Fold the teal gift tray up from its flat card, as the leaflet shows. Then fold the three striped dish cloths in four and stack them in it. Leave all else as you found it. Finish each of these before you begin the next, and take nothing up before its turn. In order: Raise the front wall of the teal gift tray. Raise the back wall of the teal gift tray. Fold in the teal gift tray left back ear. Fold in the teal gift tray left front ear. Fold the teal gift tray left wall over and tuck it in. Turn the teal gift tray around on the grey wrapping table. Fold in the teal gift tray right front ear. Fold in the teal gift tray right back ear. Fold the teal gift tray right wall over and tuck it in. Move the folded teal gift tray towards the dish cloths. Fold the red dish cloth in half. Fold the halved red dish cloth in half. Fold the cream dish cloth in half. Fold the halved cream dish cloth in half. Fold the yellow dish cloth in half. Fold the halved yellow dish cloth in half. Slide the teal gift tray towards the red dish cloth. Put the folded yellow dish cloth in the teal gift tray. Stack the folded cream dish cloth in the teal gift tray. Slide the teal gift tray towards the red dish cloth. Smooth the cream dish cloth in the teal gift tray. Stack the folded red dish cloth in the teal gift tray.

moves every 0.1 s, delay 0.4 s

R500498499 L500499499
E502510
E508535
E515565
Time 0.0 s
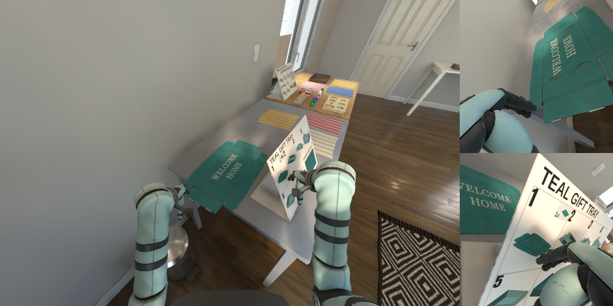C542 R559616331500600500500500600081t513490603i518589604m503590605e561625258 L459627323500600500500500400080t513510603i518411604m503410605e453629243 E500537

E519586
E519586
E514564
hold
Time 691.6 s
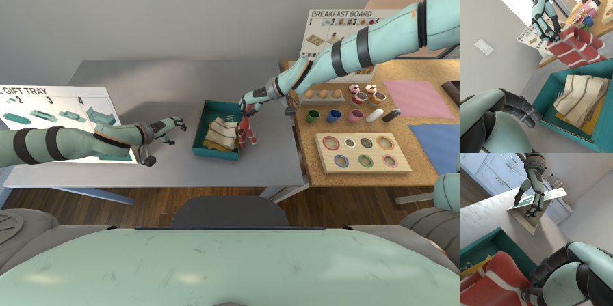C565 R513608338485599503403485517000t513533604i517546606m502545605e586517305 L455614319514597520443524421047t513491604i518431605m503431605e371550266 E500560

R484499503501501501500 L497496492
R484499503501502501500 L498496492499501500500
R485500502 L499497493500502500500e496511487
R485500502 L499497493e494530476
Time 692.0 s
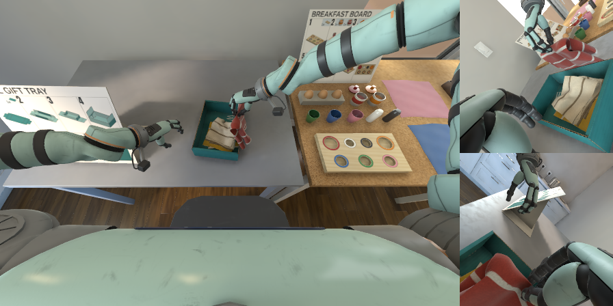C565 R507608340484599502403484519000t513533604i517546606m502545605e582519307 L453613317514597520442525422047t513491604i518431605m503431605e370548264 E500560

R483499503501501501500 L500497492500501500500e497546470
R484499502 L497496492e501552465
R492499501 L495497495e502535474
Le501513490
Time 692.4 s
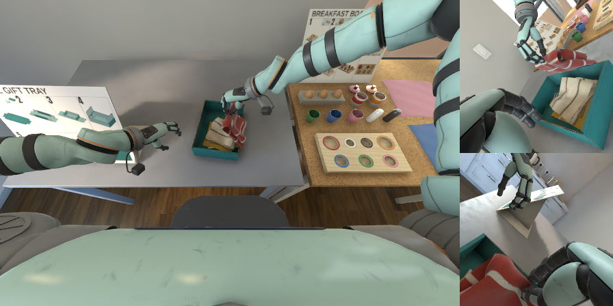C565 R499608341484599503403483520000t513533604i517546606m502545605e576520309 L452611314515597519441524423047t513491604i518431605m503431605e368548259 E500560

hold
hold
R501499499
hold
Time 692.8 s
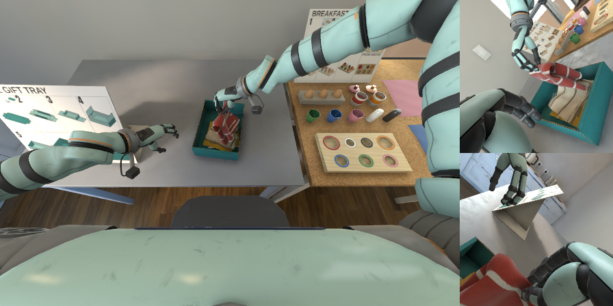C565 R494608342483598504404483521000t513533604i517546606m502545605e572521311 L451611311515597519440524424047t513491604i518431605m503431605e368566246 E500560

hold
L501498499e502507499
hold
hold
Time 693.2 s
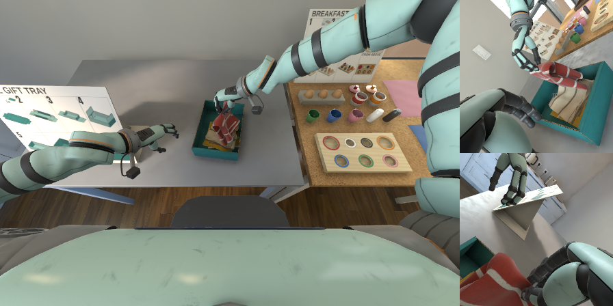C565 R494609342483598504404482521000t513533604i517546606m502545605e572521310 L451611312515597519440524424047t513491604i518431605m503431605e368567246 E500560

hold
hold
hold
hold
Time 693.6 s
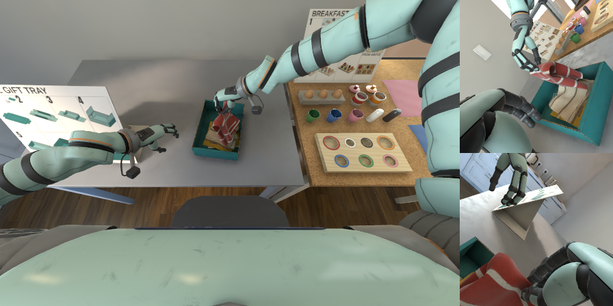C565 R494608342483598504404482521000t513533604i517546606m502545605e572521310 L451611312515597519440524424047t513491604i518431605m503431605e369568245 E500560

hold
hold
hold
R503498499500496500500
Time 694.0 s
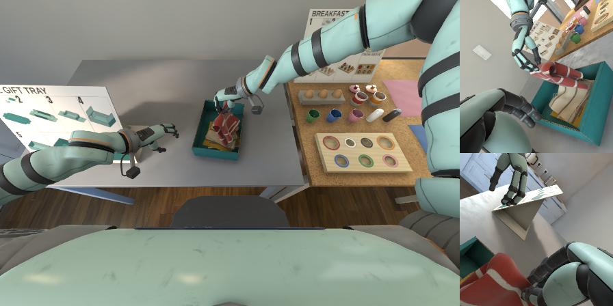C565 R494608342483598504404482521000t513533603i517546606m502545605e572521310 L451611312515597519440524424047t513491604i518431605m503431605e369568245 E500560

R504498500499491499500
R504499500499489498500
R503499500500489498500
R503498500500489499500
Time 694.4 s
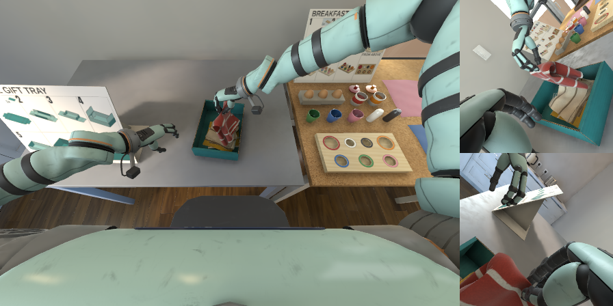C565 R494608342483598504404482520000t513533604i517546606m502545605e572521310 L451611312515597519440524424047t513491604i518431605m503431605e369568245 E500560

R504499499500489499500
R503503499500493499500
R500505499
R499506499
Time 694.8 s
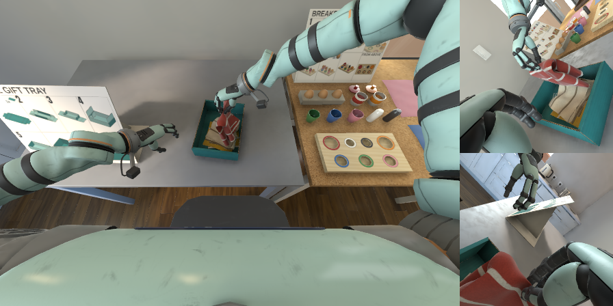C565 R495608343485599500401485502000t513533604i517546605m502545605e568520311 L451611312515597519440524424047t513491604i518431605m503431605e369568245 E500560

R500507499
R499507499500502500500
R498506500500503501500
R498506500500503502500
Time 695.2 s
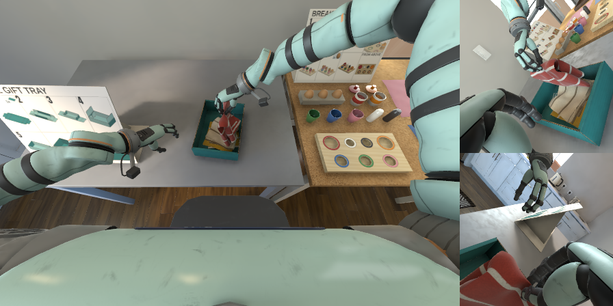C565 R496610343486599499401486495000t514533604i517546606m502545605e566522311 L451611312515597519440524424047t513491604i518431605m503431605e369568245 E500560

R498506499500503501500
R499503499501502501500
hold
hold
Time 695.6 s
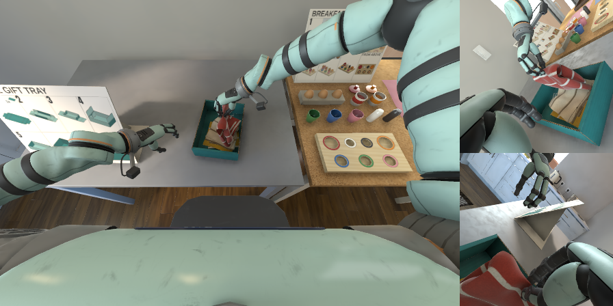C565 R494615343485599499401485499000t514533604i517546606m502545605e566526312 L451611312515597519440524424047t513491604i518431605m503431605e369568245 E500560

hold
R498502500500502499500
R494505501500504498500
R492506501500505498500
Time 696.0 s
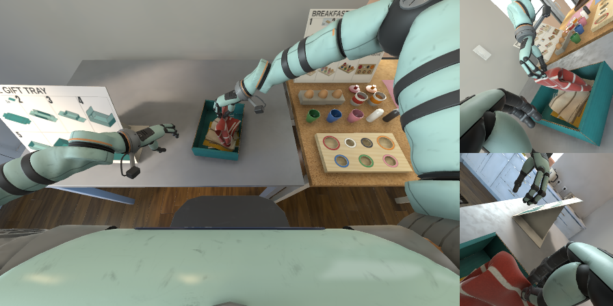C565 R494616343484599500401484501000t514533604i517546606m502545605e567527313 L451611312515597519440524424047t513491604i518431605m503431605e369568245 E500560

R491505501500505499500
R492505502500504499500
R493506501500504498500
R493506501501505498500
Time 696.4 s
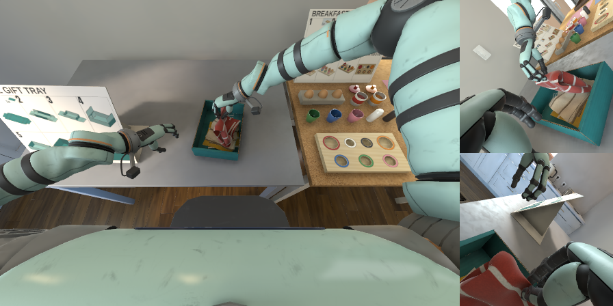C565 R492618344486599500401486504000t514533604i517546606m502545605e565528313 L451611312515597519440524424047t513491604i518431605m503431605e369568245 E500560

R494507501500505497500
R494507501500504496500
R494507501500505496500
R494507500500505497500
